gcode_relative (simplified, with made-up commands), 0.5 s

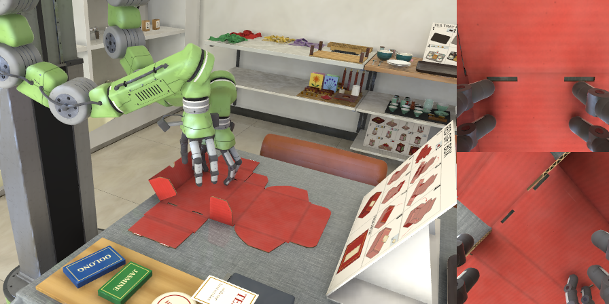R 504 -52 104, 7 2 -100, -75 66 -4, 107, tips 18 -62 147, 18 62 147, -18 62 147, -18 -62 147. L 477 88 16, 0 0 -100, 100 2 0, 69, tips 19 43 145, 18 -43 145, -18 -43 145, -18 44 145. Base. Camera 948 -790 551, -40 81 -42, 88 47 6

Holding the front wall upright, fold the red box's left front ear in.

T1 G91 G1 X-69.1 Y1.3 Z-8.2 A-3.6 B-0.3 C33.9 S109.1
T2 G91 G1 X-0.3 Y-0.1 Z0.2 A0.0 B0.0 C0.0 S54.2
T2 M100 (ring) 0.0 -1.2 -0.1
